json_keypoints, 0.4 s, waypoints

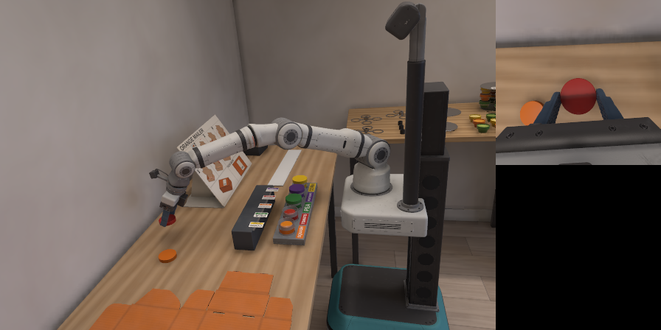R 733 471 83, 44 3 -90, 8 -100 0, 59. Base. Camera 47 1439 730, 32 -86 -39, -95 -29 -13
{"arm": {"points": [680.6, 467.3, 190.8, 730.2, 510.6, 83.1, 736.3, 432.3, 83.0]}, "base": [0.0, 0.0, 0.000]}

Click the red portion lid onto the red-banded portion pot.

{"arm": {"points": [598.9, 444.5, 217.6, 649.1, 485.4, 109.9, 654.3, 410.9, 109.9]}, "base": [0.1, 0.0, 0.000]}
